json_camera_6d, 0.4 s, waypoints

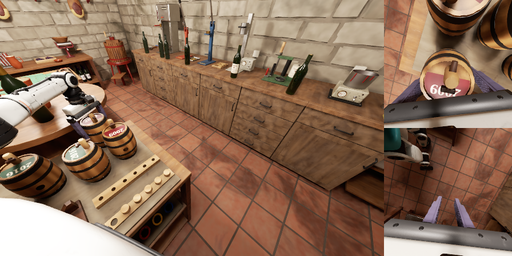R 452 200 205, 0 74 67, 50 -58 64, 38. L -494 8 670, 0 74 67, -21 65 -73, 123. Base. Head 20 42. Camera 556, 0 -74 -67
{"right": {"position": [0.452, 0.200, 0.205], "rotation": [-0.864, -0.336, 0.376, 0.504, -0.579, 0.641], "gripper": 0.038}, "left": {"position": [-0.494, 0.008, 0.670], "rotation": [0.977, 0.145, -0.156, -0.213, 0.653, -0.727], "gripper": 0.123}, "base": [0.000, 0.000, 0.000], "head": [0.349, 0.734]}

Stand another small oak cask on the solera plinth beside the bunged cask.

{"right": {"position": [0.452, 0.200, 0.205], "rotation": [-0.864, -0.336, 0.376, 0.504, -0.579, 0.641], "gripper": 0.038}, "left": {"position": [-0.494, -0.002, 0.663], "rotation": [0.977, 0.145, -0.156, -0.213, 0.655, -0.725], "gripper": 0.113}, "base": [0.000, 0.000, 0.000], "head": [0.349, 0.734]}
